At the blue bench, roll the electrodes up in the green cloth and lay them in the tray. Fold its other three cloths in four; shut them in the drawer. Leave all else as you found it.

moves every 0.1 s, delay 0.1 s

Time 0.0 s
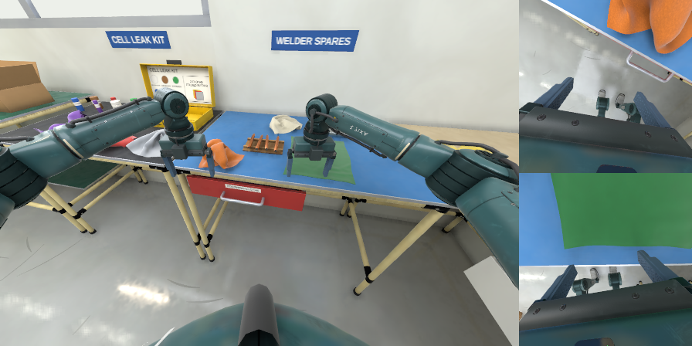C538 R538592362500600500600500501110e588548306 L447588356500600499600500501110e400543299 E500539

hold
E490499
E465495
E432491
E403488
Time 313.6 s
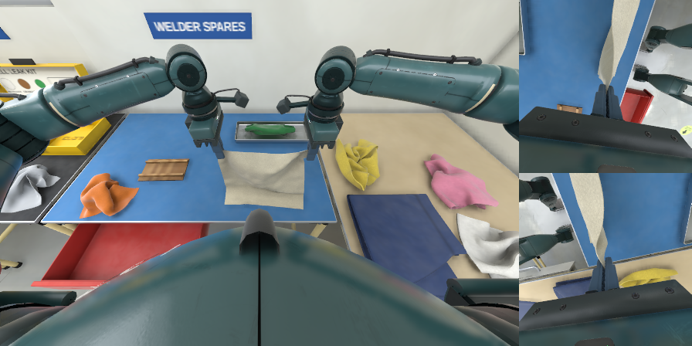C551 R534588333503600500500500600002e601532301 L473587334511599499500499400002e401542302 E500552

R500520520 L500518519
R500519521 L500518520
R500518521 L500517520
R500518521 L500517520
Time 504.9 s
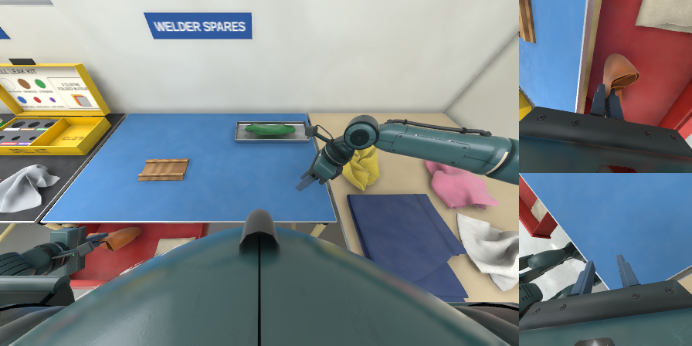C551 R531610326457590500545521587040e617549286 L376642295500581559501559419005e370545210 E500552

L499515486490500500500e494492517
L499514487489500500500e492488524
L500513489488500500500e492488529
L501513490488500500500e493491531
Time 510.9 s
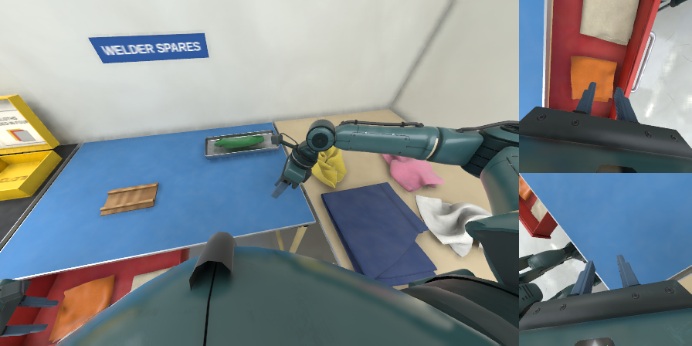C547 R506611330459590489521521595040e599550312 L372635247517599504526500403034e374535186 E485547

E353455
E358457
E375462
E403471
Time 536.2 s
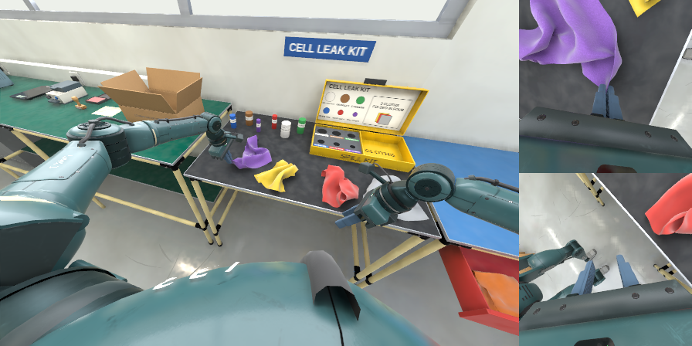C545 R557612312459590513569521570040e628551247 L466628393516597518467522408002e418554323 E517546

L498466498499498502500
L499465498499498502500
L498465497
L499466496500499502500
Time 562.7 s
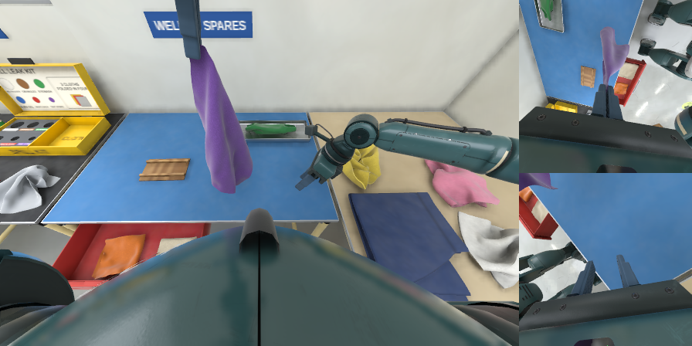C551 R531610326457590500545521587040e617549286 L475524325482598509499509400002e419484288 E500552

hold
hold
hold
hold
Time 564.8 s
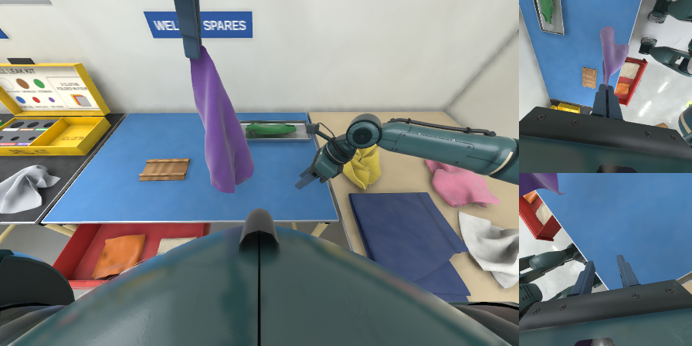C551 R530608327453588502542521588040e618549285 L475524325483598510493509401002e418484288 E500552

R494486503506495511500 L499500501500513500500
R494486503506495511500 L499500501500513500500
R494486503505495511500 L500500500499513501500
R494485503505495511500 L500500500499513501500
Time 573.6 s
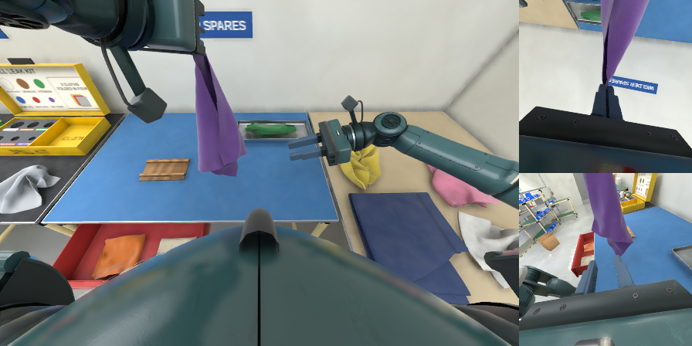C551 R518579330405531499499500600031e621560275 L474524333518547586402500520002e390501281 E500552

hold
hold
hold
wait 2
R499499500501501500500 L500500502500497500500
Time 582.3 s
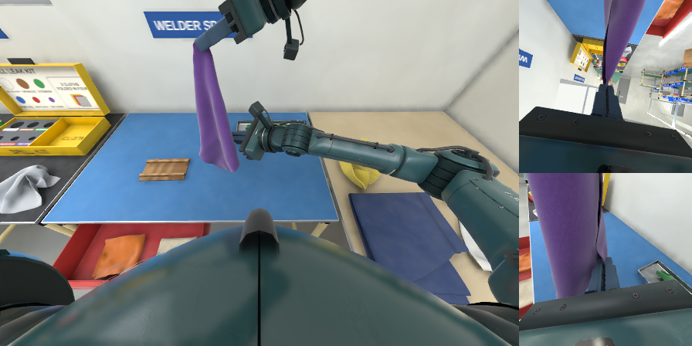C551 R477586352421538548538468587002e592566301 L472526345413547515483501401002e465484289 E500552

hold
hold
hold
hold
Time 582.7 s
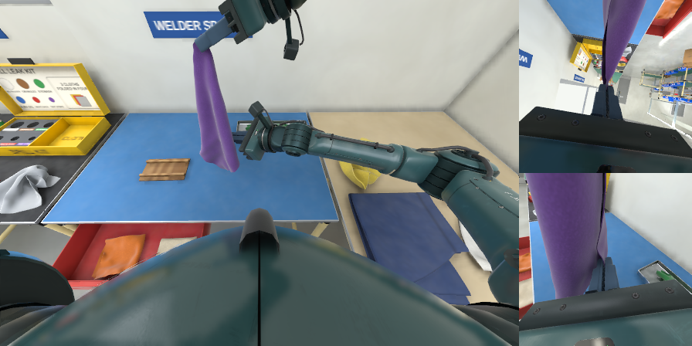C551 R477586352421538548538469587002e591566301 L472526345413547515483501401002e465484289 E500552

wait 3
R504499499500500499500 L500501500499503500500
R508498499499500497500 L500501500499507500500
R513497498498499495500 L500501499500511500500
R515495497497499494500 L500501500500514500500
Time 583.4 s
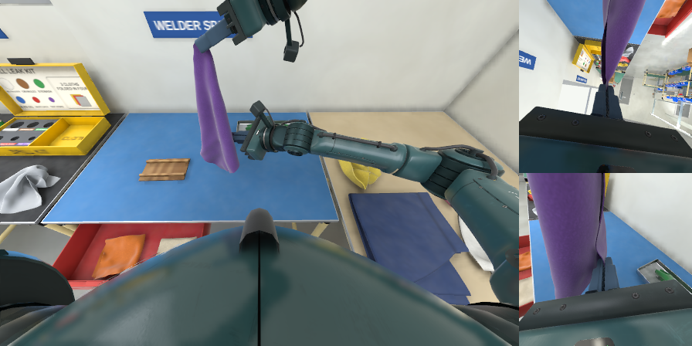C551 R479586352422539548538468587002e593564301 L472527345414547519479500402002e463483288 E500552

R517495496497499494500e513473502 L500502500500515500500e488487489
R517495497497499494500e511473501 L500502500500515500500
R517496497496498493500e512475499 L501502499500515500500
R517496497496498493500e511477498 L501502500500516500500
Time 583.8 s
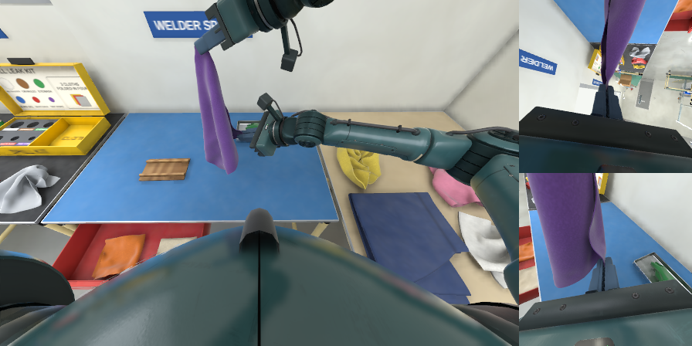C551 R486584351425548545534469589002e598554301 L472527345420547537458500409002e458477284 E500552

R517495496497499493500 L501503500500516500500
R517495496497499493500 L501503500500516500500
R517496496497499494500 L502503499500516500500
R517495496497499494500 L502503499500515500500
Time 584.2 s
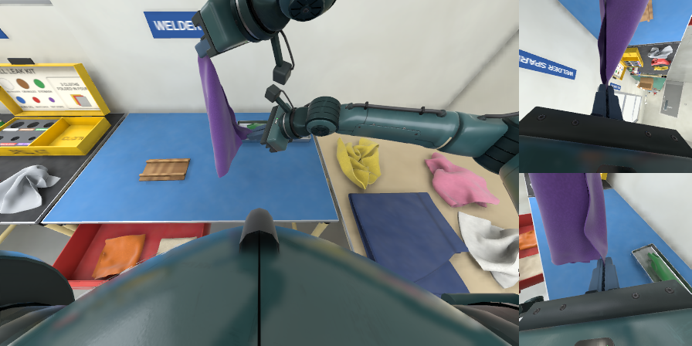C551 R493582349430558541529470591002e602545300 L473529345431547555438500421002e451473281 E500552

R517495495496498493500 L502504500500515500500e478498498
R517495495496498493500 L502503500500516500500e473501503
R517495496497499493500 L502504499499516500500
R517495496497499493500 L502504499499515500500
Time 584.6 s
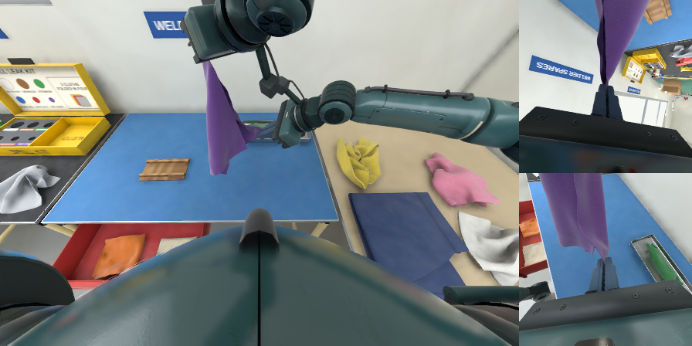C551 R501580347435566537524472593002e606539298 L474530345445547569421500438002e441472280 E500552

R517495495497499493500 L503504499500515500500
R517495495497499493500 L503504499500516500500
R517495494496498493500 L503504499500516500500
R517495494496498493500 L502504499500515500500
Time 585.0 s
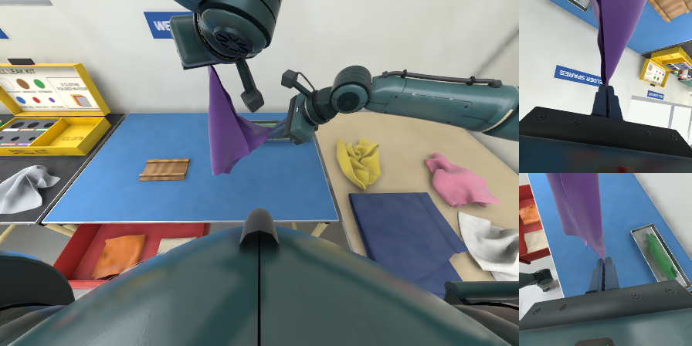C551 R508578345442574533520474594002e609535295 L475532344463547580409500458002e432472278 E500552

R517494495496499493500 L503505499500516500500
R516494495497499493500 L503506499500516500500e472510501
R516494495497499493500 L503506498500516500500e469515505
R516493495496499493500 L503506498500516500500e470515503
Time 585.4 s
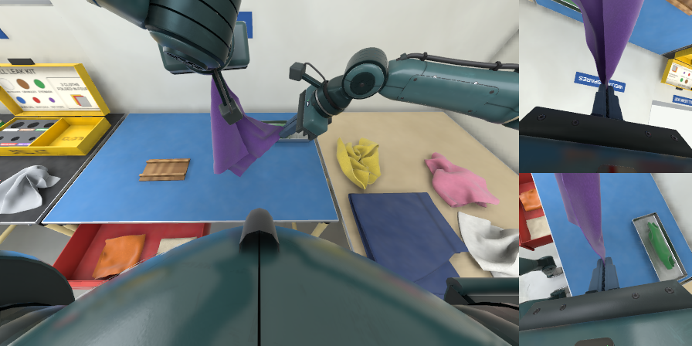C551 R515576343449581528516477596002e611532293 L476534344482547586402500480002e421475278 E500552

R516492495496498493500 L503506498500516500500
R516492495496498493500e501488497 L504506497500515500500
R516491495497499493500 L504507497500515500500
R516491495497499492500 L503508497500516500500
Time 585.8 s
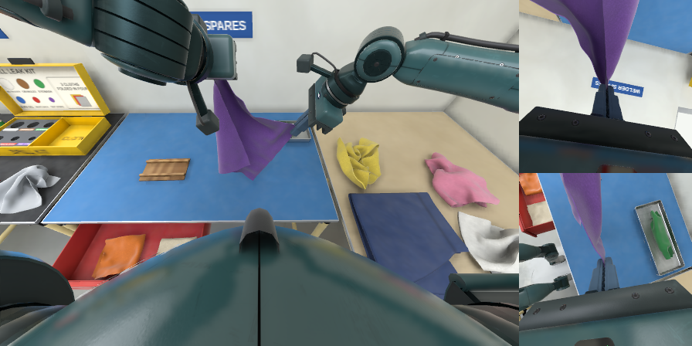C551 R522572341457587522511481597002e612528292 L477536343503547588400500503002e410480278 E500552

R515491495496499492500 L503508496500516499500
R514490495496499493500 L504508496500516499500
R514490495496498493500 L504508496500516500500
R514489495496498492500 L504509495500516500500
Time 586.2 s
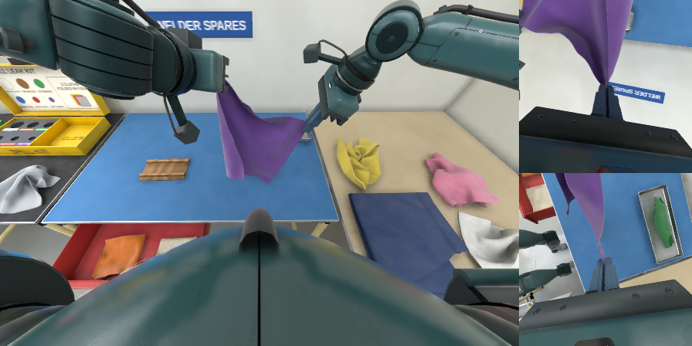C551 R529568339467593518508484598002e612524291 L479540341523547585403500526002e399487276 E500552

R512489494496499492500 L504509495500516500500
R511490495496499492500 L504511495500516500500
R510490495496499493500 L504511495500516500500
R509490495497498493500 L504511494500515500500
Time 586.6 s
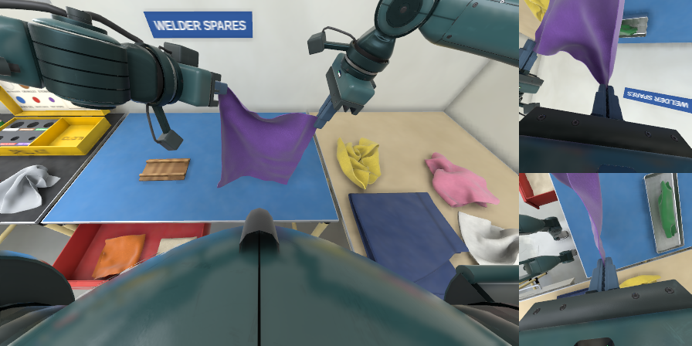C551 R535563337477597512505489599002e611520291 L481544339543547578412500548002e390494274 E500552

R508489494497498493500 L504511494500515500500e485519497
R507489494496499492500 L503512493499516500500e485521497
R507489495496499492500 L502512493499516500500e487518496
R506490495496499493500 L502512493500516500500e491512496
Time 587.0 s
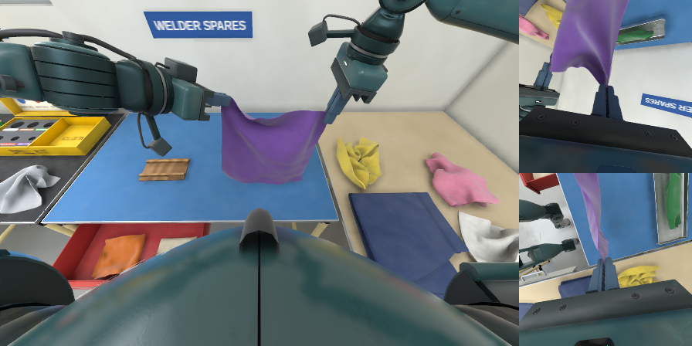C551 R538559334487599507502494600002e609516292 L482549337559547566426500567002e383502273 E500552

R505490495497499494500 L503512493500514500500e495506497
R504491495497499494500 L502510494500512500500e499500498
R503493496497499495500 L501508495500510500500e502495499
R502495498498499497500 L501505496500507500500
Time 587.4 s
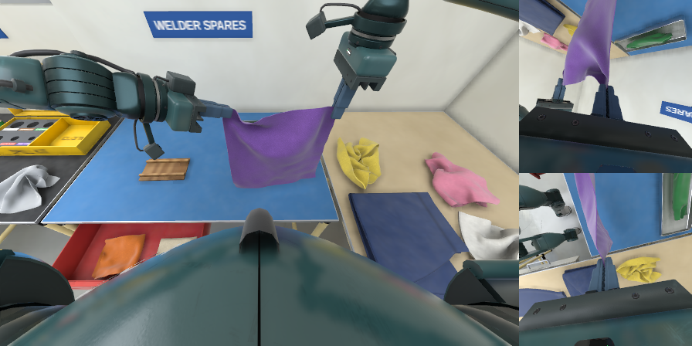C551 R540554332497600502500498600002e606513293 L483553334571547552441500581002e381505271 E500552

hold
hold
L500501500
hold
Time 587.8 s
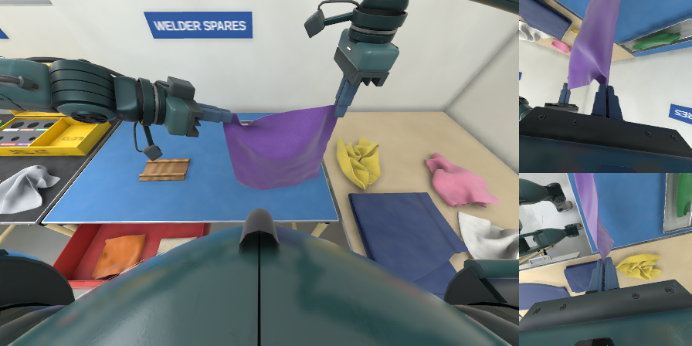C551 R541553332500600500499500600002e605512293 L484555333574547547446501584002e382503271 E500552

hold
hold
hold
hold
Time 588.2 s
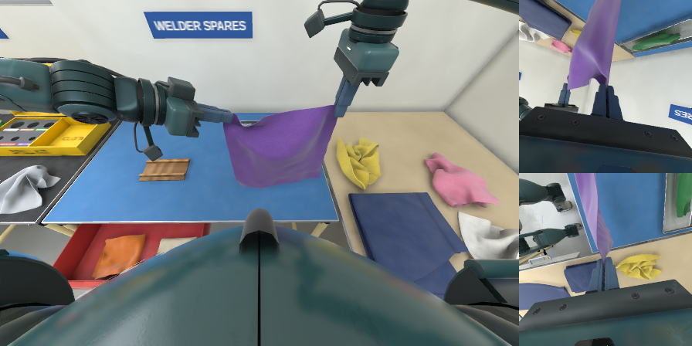C551 R541553332500600500499500600002e605512293 L484555333574547548446501584002e382503271 E500552

hold
hold
hold
hold
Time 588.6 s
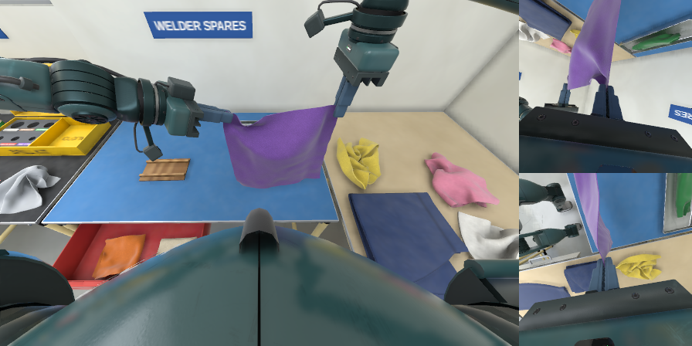C551 R541553332500600500499500600002e605512293 L484555333574547548446501584002e382503271 E500552

hold
hold
hold
hold
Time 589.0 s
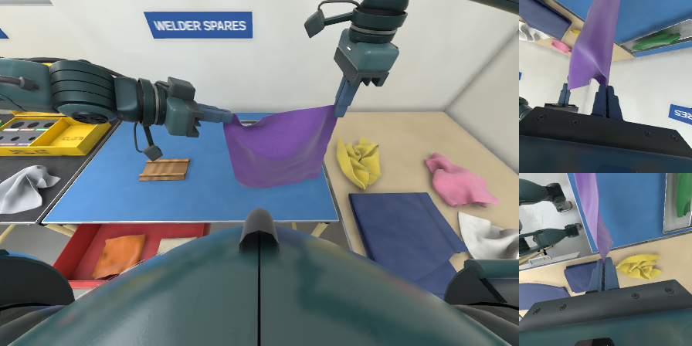C551 R541553332500600500499500600002e605512293 L484555333574547548446501584002e382503271 E500552

hold
hold
hold
R501501498 L500500498501501500500
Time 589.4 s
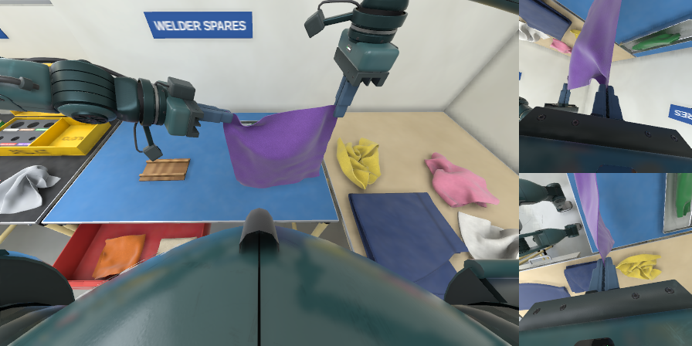C551 R541553332500600500499500600002e605512293 L484555333574547548446500584002e382503271 E500552

R503502496 L499501496501502499500
R504502494 L498502494501503498500
R505503493 L498503493501503498500
R506503492 L498503492501503498500
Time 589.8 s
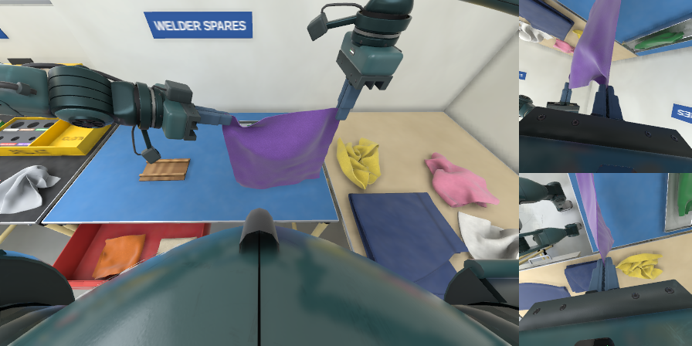C551 R542554330500600500499500600002e606512292 L483556331577545546449500586002e381504270 E500552

R506503492 L498503492501503498500
R506503492 L498502492501503498500
R505503493 L498502493501503498500
R503502495 L499502495501502499500
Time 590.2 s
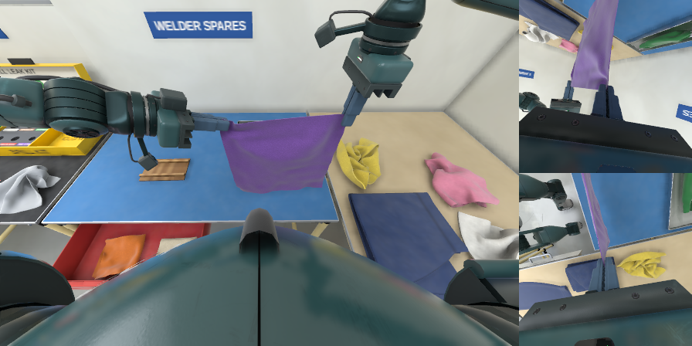C551 R545555326500600500499500600002e609514290 L482557328580542543452500588002e380504268 E500552

R502501497 L499502497501501499500
hold
L500501499
hold
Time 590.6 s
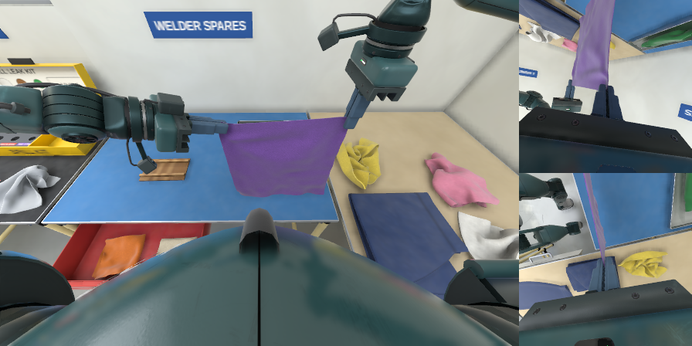C551 R545556325500600500499500600002e611514289 L482557327581540543453500588002e378506267 E500552

hold
hold
hold
hold
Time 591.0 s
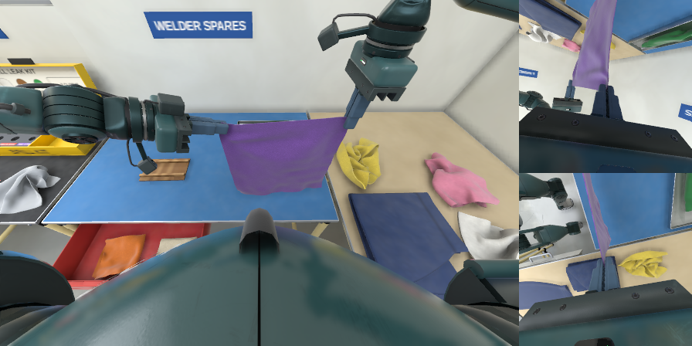C551 R545556325500600500499500600002e610514289 L482557326581540543453500588002e378506267 E500552

hold
hold
hold
hold
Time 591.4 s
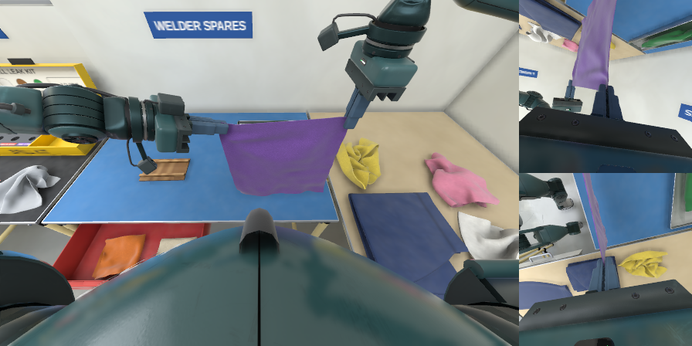C551 R545556325500600500499500600002e610514289 L482557326581540543453500588002e378506267 E500552

hold
hold
hold
hold
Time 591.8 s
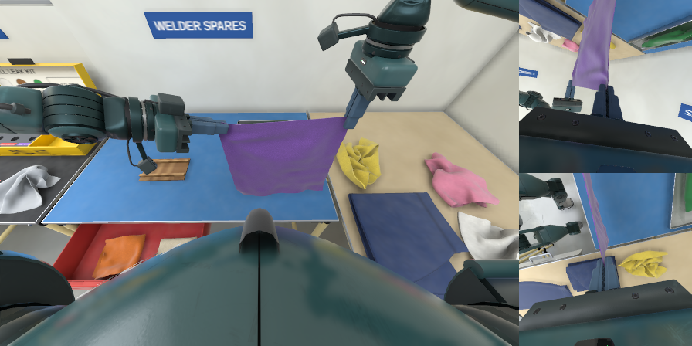C551 R545556325500600500499500600002e610514289 L482557326581540543453500588002e378506267 E500552

hold
hold
hold
hold
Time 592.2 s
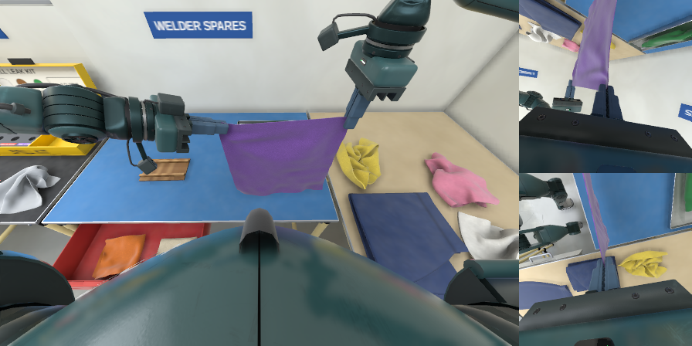C551 R545556325500600500499500600002e610514289 L482557326581540543453500588002e378506267 E500552

hold
hold
hold
hold
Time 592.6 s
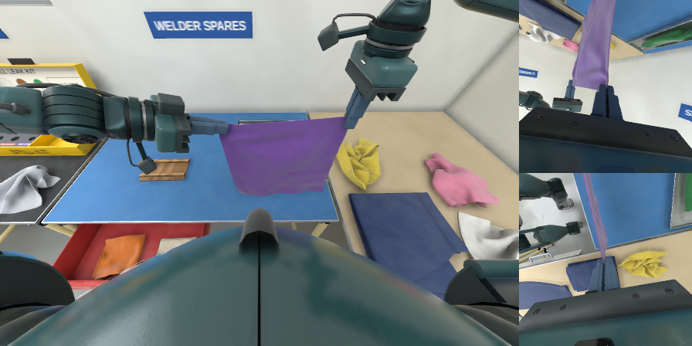C551 R545556325500600500499500600002e610514289 L482557326581540543453500588002e378506267 E500552

hold
hold
hold
hold
hold
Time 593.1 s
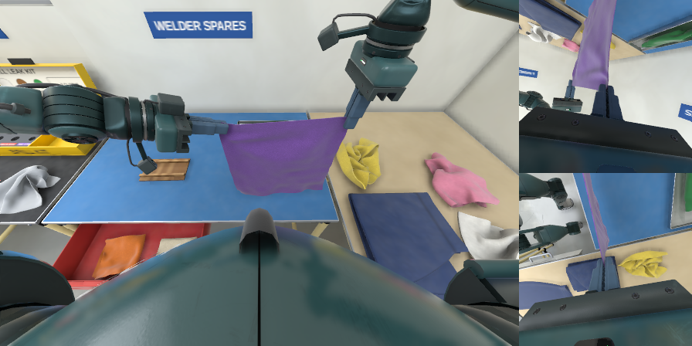C551 R545556325500600500499500600002e610514289 L482557326581540543453500588002e378506267 E500552

hold
hold
hold
hold
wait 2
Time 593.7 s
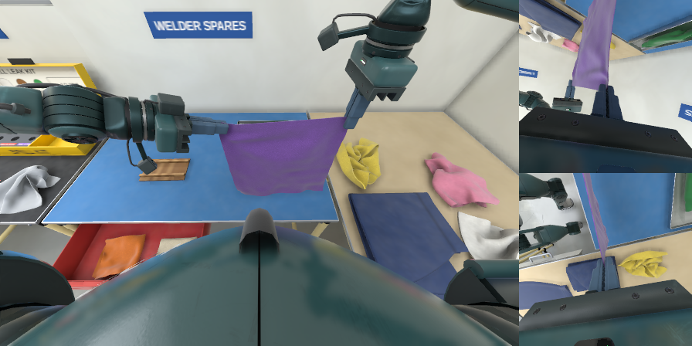C551 R545556325500600500499500600002e610514289 L482557326581540543453500588002e378506267 E500552

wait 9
L500501500
Le501498500
R500500496e501497498 L500500497500502500500e504492498
R500500491 L500500493500504500500e502496497
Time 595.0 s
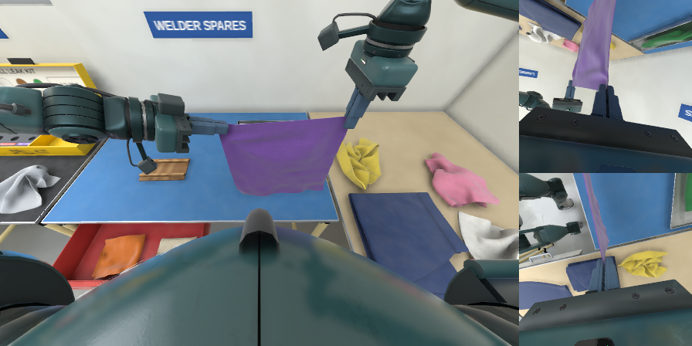C551 R545556325500600500499500600002e610514289 L482557326581540542454500589002e378506267 E500552

R500500485 L501500488500507500500e480543495
R500501481 L500501483500510499500e475560492
R499501479 L497504479500512501500e473567489
R499502478 L491508477500512503500
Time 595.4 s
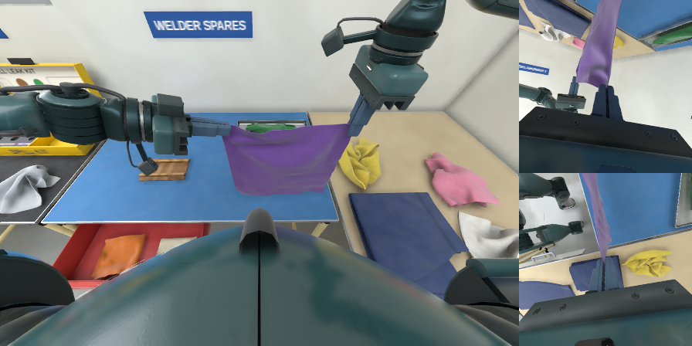C551 R545556319500600500499500600002e612513287 L485555322587535535462502593002e377508267 E500552

R500503478 L486513478501511505500
R500503478 L483515480501510506500
R500503477 L487512480501509504500
R500503476 L498505477501510501500
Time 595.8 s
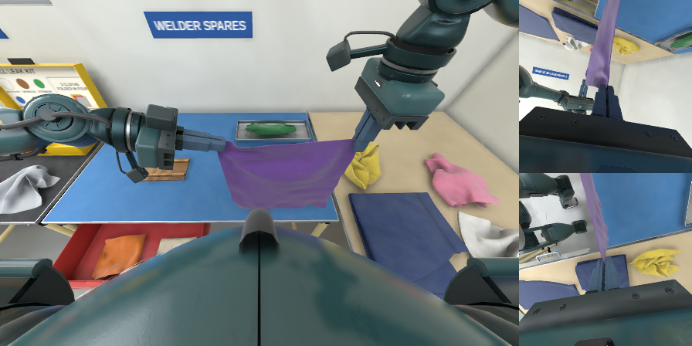C551 R545557309500600500499500600002e615514283 L482558313590538520478501598002e370527262 E500552

R501505476 L503503474500509500500
R500506477 L501505473500509500500
R499508482e502499495 L500506475500509499500
R500509488 L500508478500509500500
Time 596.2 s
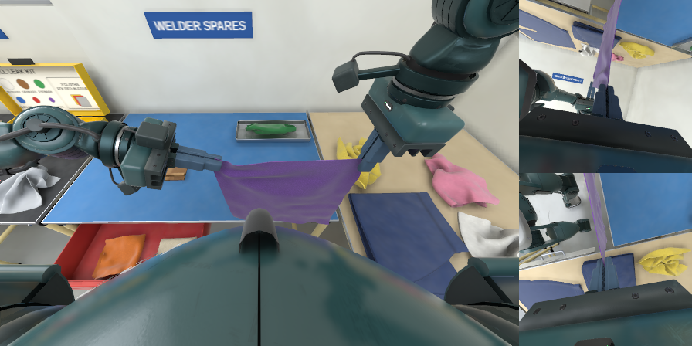C551 R545560299500600501499499600002e618514280 L482560300593537507493500600002e368532257 E500552

R501515493 L500512485500506500500
R500522496 L501517492500503500500
R499524498 L500521496
R500521499 L500524498500501500500
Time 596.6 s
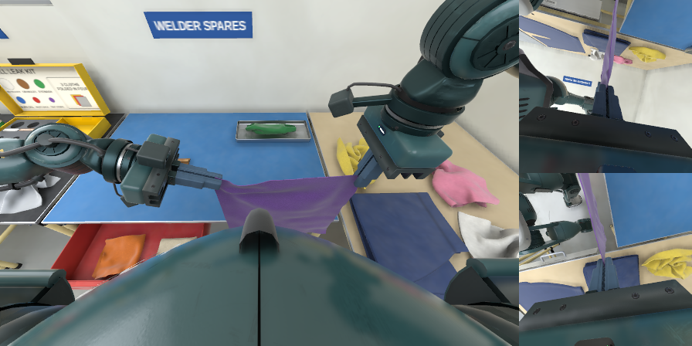C551 R545567296500600500499500600002e619516280 L482566296593537501499500600002e368534257 E500552

R500515502 L500521500
R500508507 L500514502
R500504514501500499500 L500507509501500500500
R500503519 L500504515
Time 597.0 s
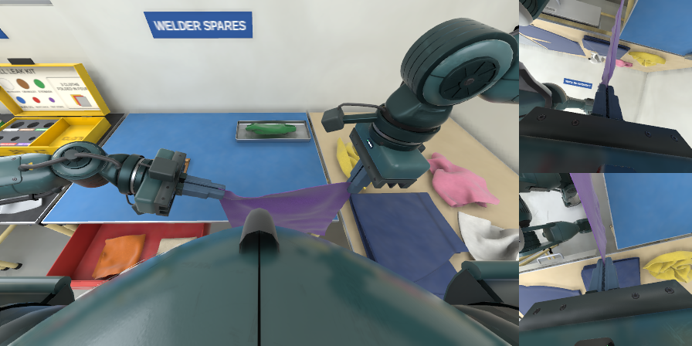C551 R545572298500600500499500600002e619520281 L482574296593537501499500600002e368536258 E500552

R500503523501500500500 L500503521501500500500e505497514
R500502527 L500502525e507495517
R500502528502500500500 L500502528501500501500e506498518
R500503527 L500502529502500501500e507501517
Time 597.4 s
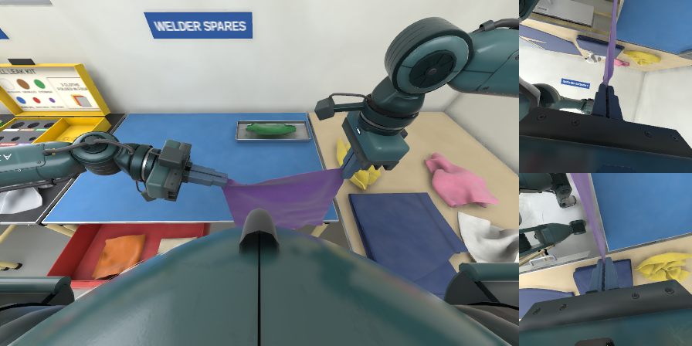C551 R545574309500600502499498600002e617520284 L482575306593537501499498600002e370535264 E500552

R500503525 L499503527e506502515
R501504523501500500500 L500504525e507502515
R500506521502500500500 L500505523501500500500e506503514
R500508520 L500507521e506503513
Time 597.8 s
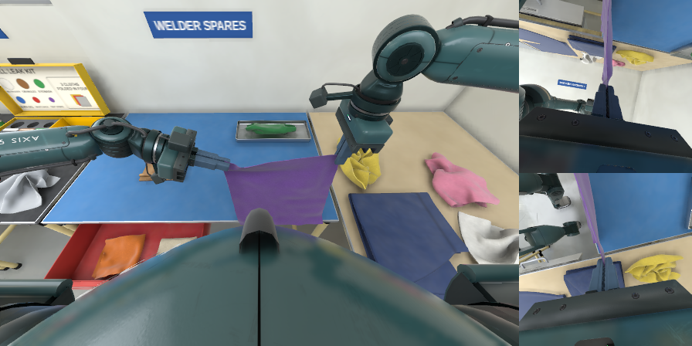C551 R545576320500600504499496600002e614521288 L482577318593538502499496600002e374536273 E500552

R500509520501500500500 L500508521
R500509520e495501506 L500510520501499500500
R500510520501500500500e495501506 L500511520502499499500
R500511520502500500500e495503506 L499511520
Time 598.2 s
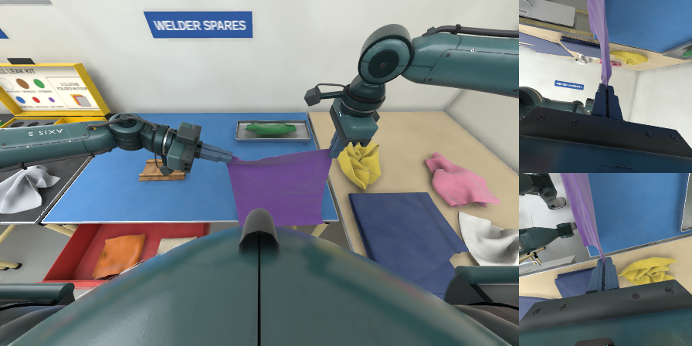C551 R545579328500600504499496600002e612522290 L482580326593538503499495600002e376538277 E500552

R500512519 L500511519501500500500
R500512518501500500500 L500512519
R500512518 L500513519501500501500
R500513517502500500500 L499513518501500501500
